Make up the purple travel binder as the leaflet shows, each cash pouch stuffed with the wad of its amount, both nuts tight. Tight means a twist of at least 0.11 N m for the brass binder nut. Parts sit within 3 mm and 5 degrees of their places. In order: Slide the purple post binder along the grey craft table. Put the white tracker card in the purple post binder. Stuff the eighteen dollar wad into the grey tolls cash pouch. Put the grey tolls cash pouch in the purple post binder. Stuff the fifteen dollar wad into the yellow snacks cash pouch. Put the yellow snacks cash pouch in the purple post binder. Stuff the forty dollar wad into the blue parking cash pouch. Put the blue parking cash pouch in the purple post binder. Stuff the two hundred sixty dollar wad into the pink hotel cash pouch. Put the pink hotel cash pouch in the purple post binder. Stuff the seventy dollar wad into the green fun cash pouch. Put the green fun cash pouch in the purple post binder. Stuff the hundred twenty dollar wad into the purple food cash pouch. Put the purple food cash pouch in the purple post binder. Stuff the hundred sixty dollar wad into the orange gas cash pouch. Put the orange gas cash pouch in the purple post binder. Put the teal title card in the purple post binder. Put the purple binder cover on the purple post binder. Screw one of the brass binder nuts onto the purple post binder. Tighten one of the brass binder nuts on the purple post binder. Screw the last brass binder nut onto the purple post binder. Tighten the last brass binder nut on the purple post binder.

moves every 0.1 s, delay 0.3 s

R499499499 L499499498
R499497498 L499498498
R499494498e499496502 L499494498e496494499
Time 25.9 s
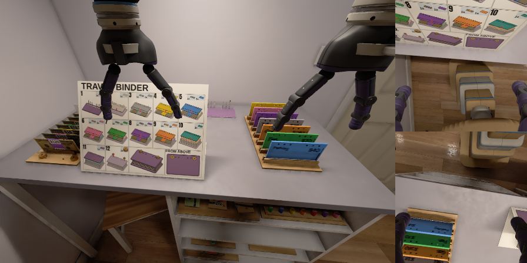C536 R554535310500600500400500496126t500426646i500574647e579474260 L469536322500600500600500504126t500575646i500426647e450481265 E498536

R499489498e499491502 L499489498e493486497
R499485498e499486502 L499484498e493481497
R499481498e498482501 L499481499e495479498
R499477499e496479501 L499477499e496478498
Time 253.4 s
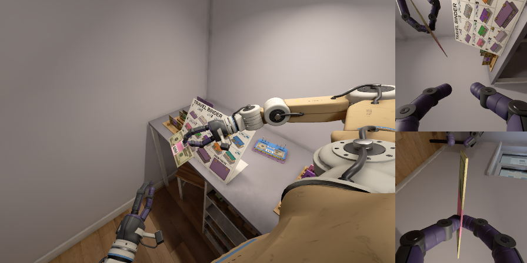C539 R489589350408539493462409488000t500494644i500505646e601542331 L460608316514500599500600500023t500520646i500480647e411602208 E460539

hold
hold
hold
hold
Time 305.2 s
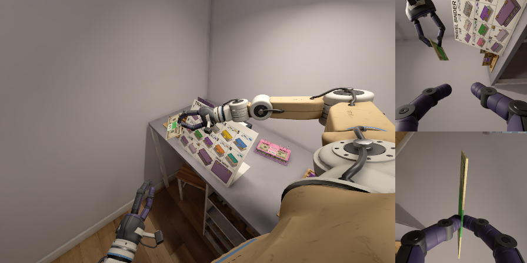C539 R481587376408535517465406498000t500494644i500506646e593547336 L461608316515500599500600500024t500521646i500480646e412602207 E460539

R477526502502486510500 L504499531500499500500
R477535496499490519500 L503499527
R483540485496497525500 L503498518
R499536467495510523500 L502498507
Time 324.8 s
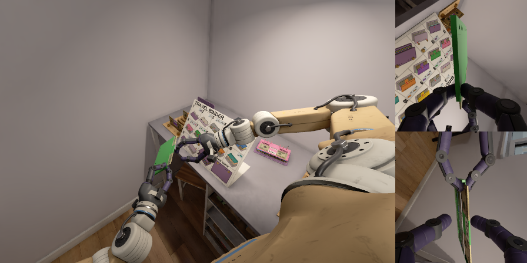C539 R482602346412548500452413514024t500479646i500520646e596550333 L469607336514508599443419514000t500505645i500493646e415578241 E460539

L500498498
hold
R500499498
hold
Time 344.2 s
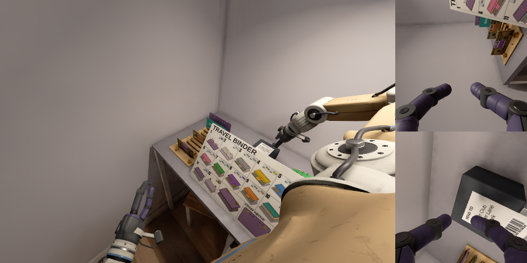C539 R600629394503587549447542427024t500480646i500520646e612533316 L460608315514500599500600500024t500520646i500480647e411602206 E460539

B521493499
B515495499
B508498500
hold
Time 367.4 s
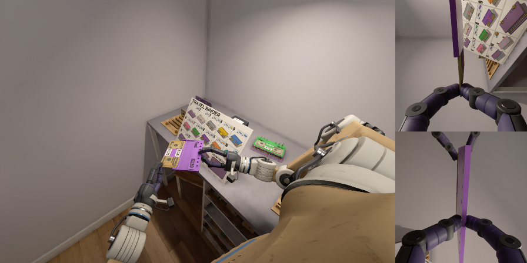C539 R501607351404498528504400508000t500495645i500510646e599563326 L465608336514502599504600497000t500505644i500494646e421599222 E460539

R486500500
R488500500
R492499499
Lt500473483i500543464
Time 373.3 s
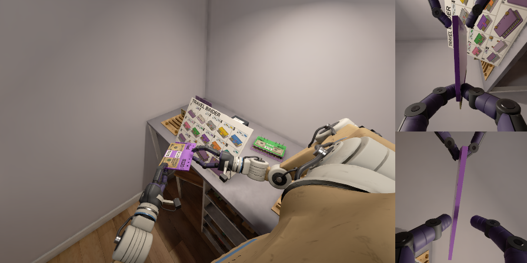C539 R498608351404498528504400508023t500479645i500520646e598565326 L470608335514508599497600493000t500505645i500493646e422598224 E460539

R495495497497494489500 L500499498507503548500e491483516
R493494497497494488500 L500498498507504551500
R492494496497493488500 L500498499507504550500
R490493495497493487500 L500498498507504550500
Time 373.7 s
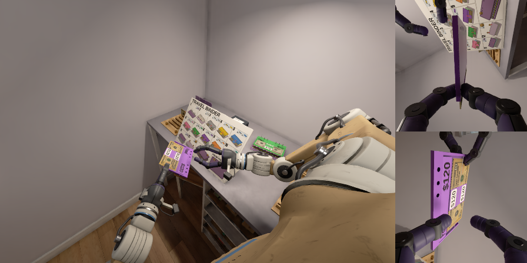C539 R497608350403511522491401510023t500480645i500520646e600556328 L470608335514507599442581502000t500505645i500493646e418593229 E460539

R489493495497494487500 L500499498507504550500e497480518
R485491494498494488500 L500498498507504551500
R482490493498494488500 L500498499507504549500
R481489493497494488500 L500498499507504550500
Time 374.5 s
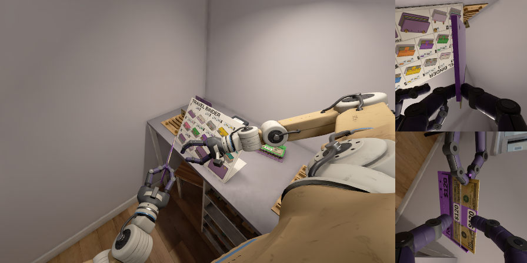C539 R486603346410544503457411514023t500480645i500520646e599548331 L470608335514508599415450516000t500505645i500493646e415579241 E460539

R495496496 L500498498503501519500e501503498
L500499498502501509500
R499498498500500499500
L500498498500500501500
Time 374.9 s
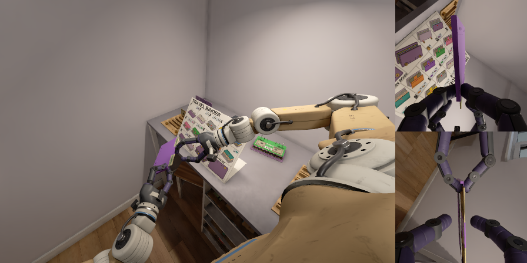C539 R483601345414551499449415513023t500480645i500520646e596550333 L470608335514508599446417514000t500505645i500493646e416580240 E460539

hold
hold
hold
R497500498501499500500t500504501i500496501
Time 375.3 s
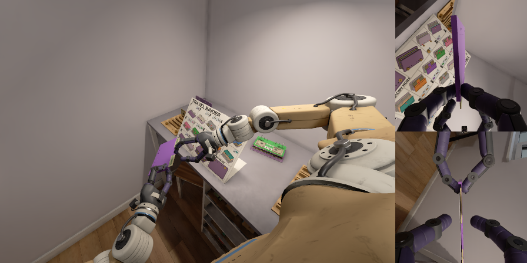C539 R482601345415552499448415513023t500480645i500520646e595550334 L470608335514508599449415514000t500505645i500493646e415580240 E460539

R494502498502497501500
R489505498503496501500t500504500i500496500
R486507498503496500500t500506500i500494500
R484507498t500506500i500494500
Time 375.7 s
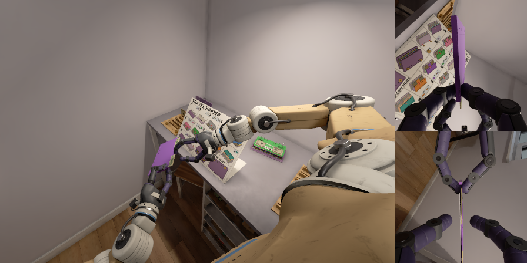C539 R481602345414551498449415511018t500482646i500517647e594551334 L470608335514508599449415514000t500505645i500493646e415580240 E460539

R485507498501499500500t500505500i500495500
R488506498t500505500i500494500 Lt500472482i500542466
R491504497t500505500i500494500
Rt500505500i500494500
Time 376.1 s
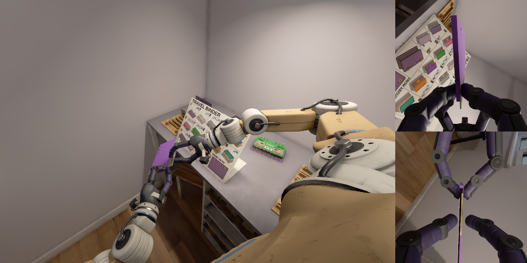C539 R475606345414551496449415507006t500489646i500511647e589557337 L470608335514508599449415514000t500505645i500493646e415580240 E460539

Rt500503498i500494497
Rt500515491i500477486
Rt500526483i500463472
Rt500530479i500458466
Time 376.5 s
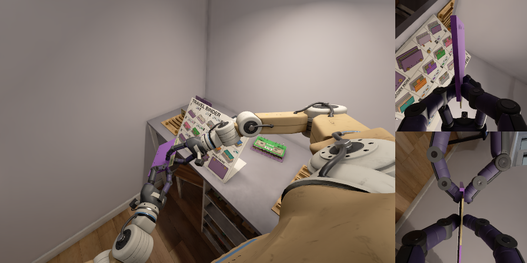C539 R473607344414551496449414507000t500492647i500508648e587558337 L470608335514508599449415514000t500505645i500493646e416580240 E460539

Rt500529480i500459467
Lt500478487i500535476
Lt500492496i500513494
Lt500501500i500499500
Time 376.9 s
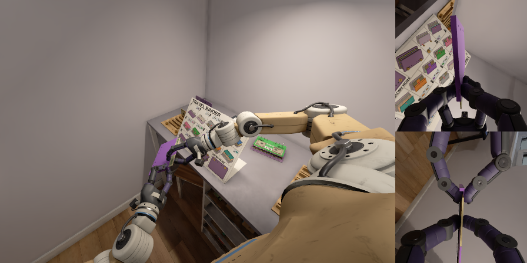C539 R473607344414551496449414507000t500494645i500506646e587558337 L470608335514508599449415514000t500505645i500493646e416580240 E460539

Lt500503500i500497500
Lt500505500i500496500
Lt500513500i500489500
Lt500512501i500489500
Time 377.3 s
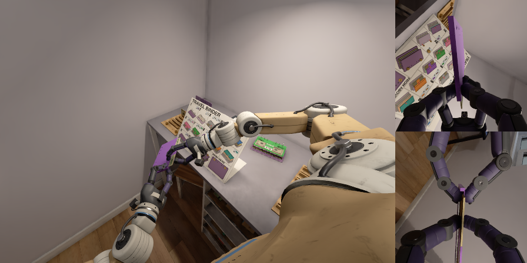C539 R473607344414551496449414507000t500494645i500506646e587558337 L470608335514508599449415514000t500508645i500491646e415580240 E460539

Lt500508501i500492500
Li500497500
hold
R500499499
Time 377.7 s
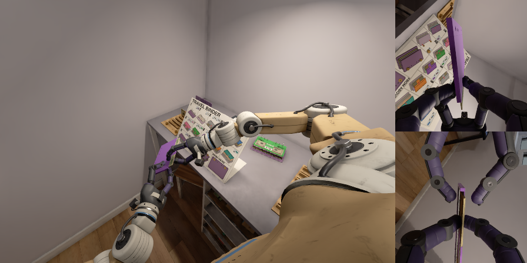C539 R473607344414551496449414507000t500494645i500506646e587558337 L470608335514508599449415514023t500520646i500481646e416580240 E460539

R501498504501500500500 L499498495
R505495509503500499500 L499498491
R515486513508499497500 L498498485
R525477514513498494500 L498497482
R536468517518497490500 L498497483
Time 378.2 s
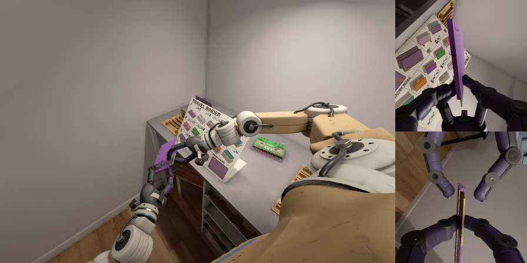C539 R474607347414552497448415505000t500494645i500506646e587558337 L469608333514508599449415514024t500520646i500480646e415580240 E460539

R543461520523496488500 L499498488
R548459522525496487500 L500498493
R550462523525498486500
R552463525525499485500
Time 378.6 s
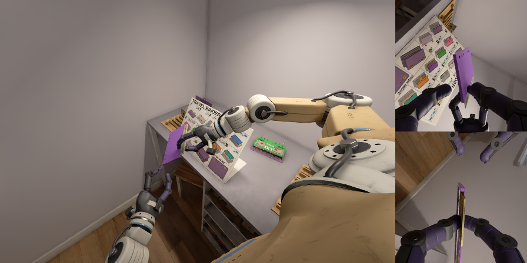C539 R488595355421561508439423483000t500494644i500506646e596546334 L469607328514508599449415514024t500520646i500480646e412581238 E460539

R551466525525500485500
R553469525525501484500
R554472525524502483500e517488477 L499499498500500499500
R556477525523504482500 L499499497500500494500
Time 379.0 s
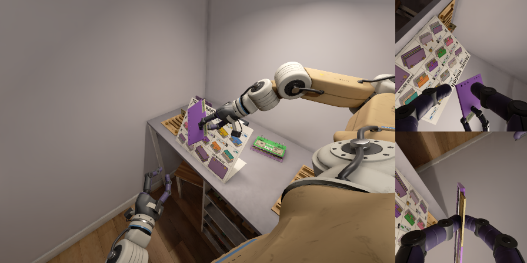C539 R509581366434569530426448458000t500494644i500506646e606534324 L469607327514508599449415514024t500520646i500480646e412581238 E460539

R557483526522505482500 L498499496499500488500
R558491527522507481500 L497499494498499477500
R557498527520509480500 L496499492497499466500
R558508526517511478500 L495499491497499456500
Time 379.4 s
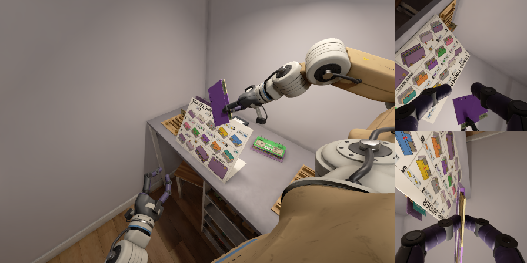C539 R533572379453568556415483449000t500494644i500506646e613529313 L468607327514507599442420514024t500520646i500480646e411582237 E460539

R556518524514511478500 L495499491496498453500e498516482
R554529523511512476500 L494499490496498450500e500516482
R550537519508512476500 L494499490496499450500e501515482
R545546516505512475500 L494499490495499450500e501515481
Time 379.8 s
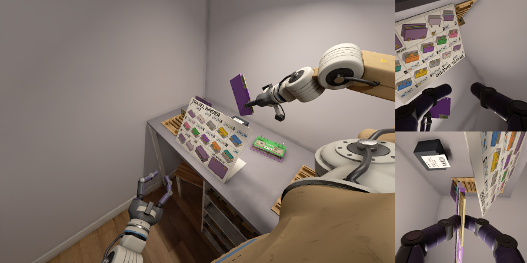C539 R557575391481562576410520461000t500494644i500506646e616525307 L466607324515504599407466516024t500520646i500480646e410588230 E460539

R541550512503512475500 L495499490494499451500e501514481
R538555508500511474500 L495499490494499450500e501513481
R536557505498510474500 L495499490494500449500e501511482
R533559503498508473500 L494499490493500450500e500509482
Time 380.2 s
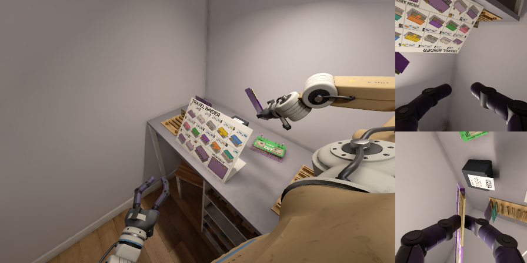C539 R577593399514556581418552478000t500494644i500506646e612529314 L464607321515501599408536514024t500520646i500480646e410594221 E460539

R531559500497506472500 L495499490493500452500e500508483
R532562496497505470500 L495499490494500454500
R533561494497504470500 L496499491495500459500
R532553491499502471500t500528481i500458466 L497499493496500470500
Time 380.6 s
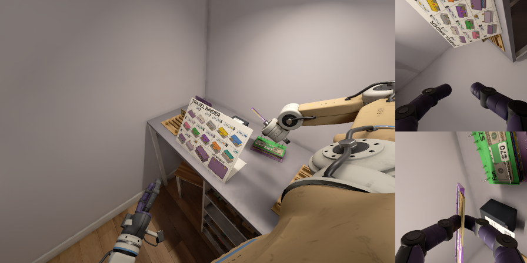C539 R592617401543548577441579484000t500494644i500506646e604542327 L462608317514500599454589506024t500520646i500480646e410598213 E460539

R528542491500501474500 L498499495498500482500
R520528492501500480500 L499498497499501492500
R512517493501499487500
R506507495501499493500 L500498499500500500500
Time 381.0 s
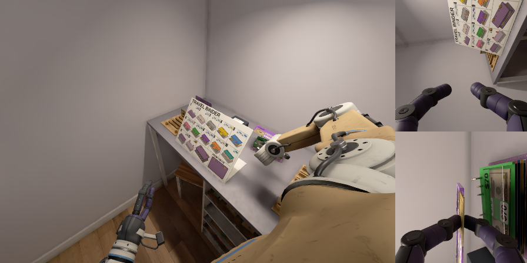C539 R606638399561528574476596483000t500494644i500506646e592561333 L461608315514500599498600501024t500520646i500480646e410601208 E460539

L500499498
L500499498
hold
hold
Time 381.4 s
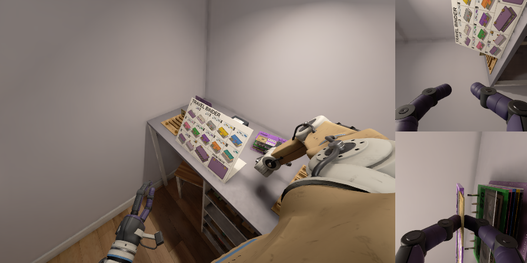C539 R609643398564519575489598484000t500494644i500506646e587568333 L461608315515500599500600500024t500520646i500480646e410601208 E460539

R499500499499500502500
R499501499497500503500
R500502499497500504500
R500502499497500504500
R499502498498500503500
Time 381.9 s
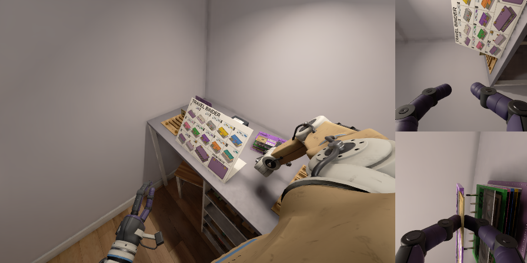C539 R609644398563522574486597482000t500494644i500506646e587568333 L461608315515500599500600500024t500520646i500480646e410601208 E460539

R499503498
R500503498
R500503499499500500500
R500505499498500502500
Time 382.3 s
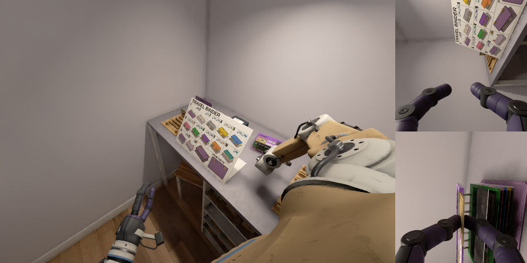C539 R609646398562527573482596479000t500494644i500506646e588567333 L461608315515500599500600500024t500520646i500480646e410601208 E460539

R500506499496500504500
R500504499493500506500
R500502499489500507500e507486502
R500502499487500509500
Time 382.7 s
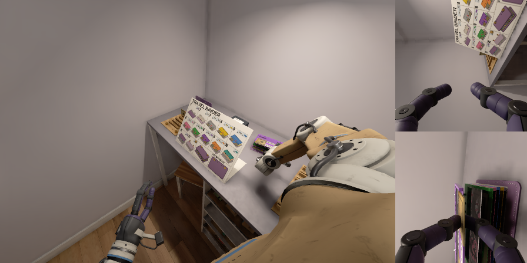C539 R609649398562531572480595476000t500494644i500506646e588568333 L461608315515500599500600500024t500520646i500480646e410601208 E460539

R500501499486500511500
R500501499486500510500t500527482i500457465
R500501499488500509500
R500500499491500507500
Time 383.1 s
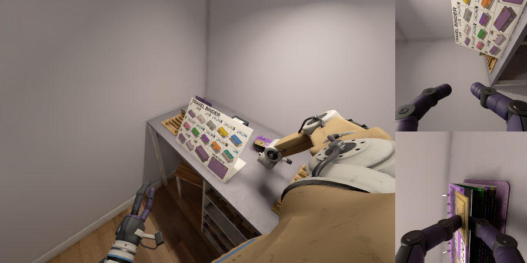C539 R609651399557550565469586461000t500495644i500507646e592561333 L461608315515500599500600500024t500520646i500480646e410601208 E460539

R500499499494500505500t500526484i500456463
R500498499496500503500
hold
hold
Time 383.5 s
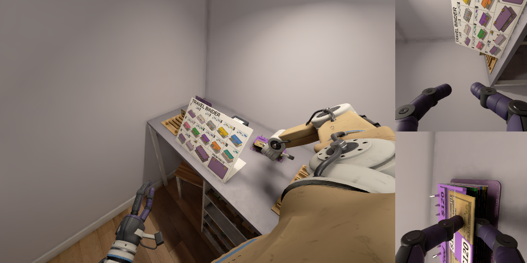C539 R609652399551564558461577450000t500496643i500508647e594557333 L461608315515500599500600500024t500520646i500480646e410601208 E460539

hold
R500498499500500499500t500513493i500474485
R501497499t500499500i500499500
R502495500t500498500i500502500
R502494501t500496500i500503499
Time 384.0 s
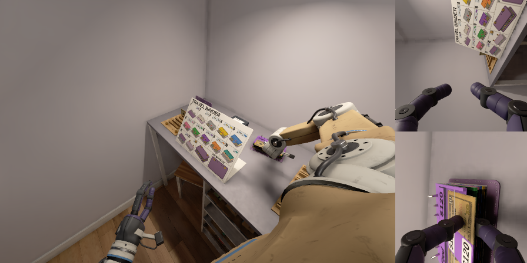C539 R609652399551565557461576449000t500496643i500508647e594557333 L461608315515500599500600500024t500520646i500480646e410601208 E460539

R502495501t500489501i500509499
R501495500t500486502i500509499
R497496495t500491502i500506499
R493496490t500497501
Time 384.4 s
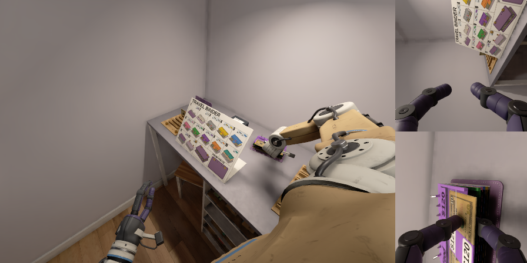C539 R610651399551565557461576448006t500490644i500513647e594557333 L461608315515500599500600500024t500520646i500480646e410601208 E460539

R490497486500500501500i500499500
R487497485499499502500
R485496493496498504500
R484495502493497507500
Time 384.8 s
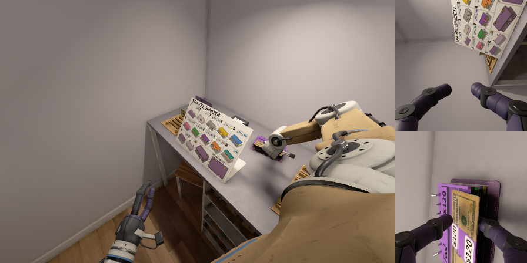C539 R608650396550565557460576448021t500482646i500519646e595555332 L461608315515500599500600500024t500520646i500480646e410601208 E460539

R483495508490496509500
R483496509490496510500
R487496506492497508500
R492496503495498505500
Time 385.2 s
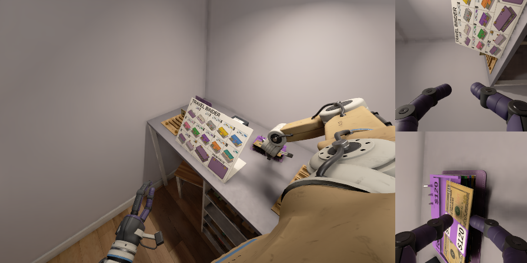C539 R601650397542574553457567440020t500482646i500518647e596553332 L461608315515500599500600500024t500520646i500480646e410601208 E460539

hold
hold
hold
R499500498500500501500t500504501i500495500
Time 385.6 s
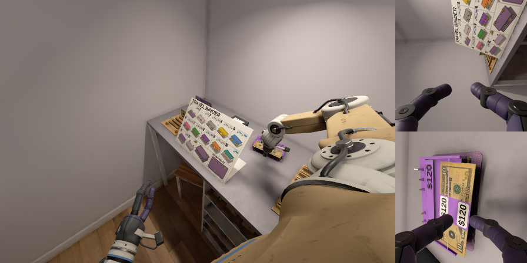C539 R597649399534581547453558434020t500482646i500518647e596551333 L461608315515500599500600500024t500520646i500480646e410601208 E460539

R498502497499500501500
R497504496498500502500t500505500i500495500
R497506495497501502500t500506500i500495500
R497505496498501502500t500506500i500495500
R498503497t500505500i500495500
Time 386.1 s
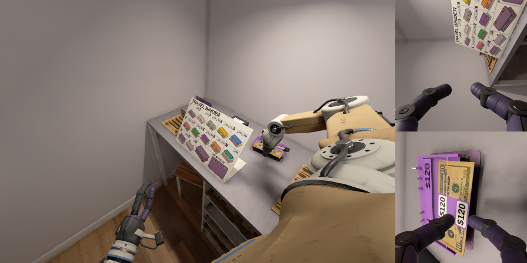C539 R596650398533582547453557433012t500485646i500514647e596552333 L461608315515500599500600500024t500520646i500480646e410601208 E460539

R501501500499500501500t500506500i500494500
R504499504i500494500
R506498507500500500500t500508496i500488494
R506498507t500519489i500472483
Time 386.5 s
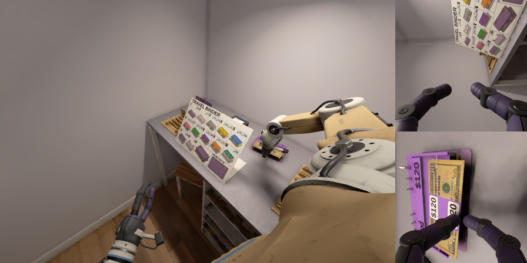C539 R595653397532584544451554432001t500492646i500509647e595553333 L461608315515500599500600500024t500520646i500480646e410601208 E460539

R506498507t500527483i500462473
R505497506t500532478i500456465
R504497503
hold
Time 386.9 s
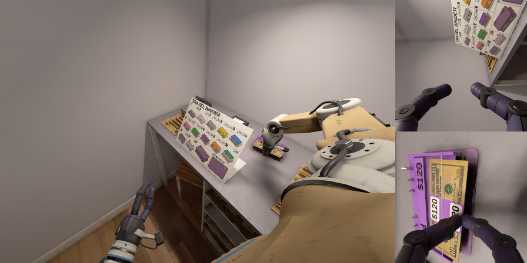C539 R598653401532584544451554432000t500495645i500506646e594554334 L461608315515500599500600500024t500520646i500480646e410601208 E460539

hold
hold
R501498497
R502497496
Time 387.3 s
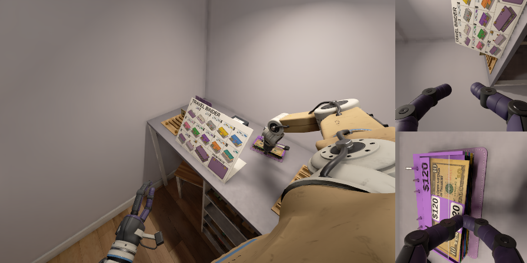C539 R599653402531584544451554432000t500497645i500506646e593554334 L461608315515500599500600500024t500520646i500480646e410601208 E460539

R503497496
R503497498
R503498500
R503498502
R503498503
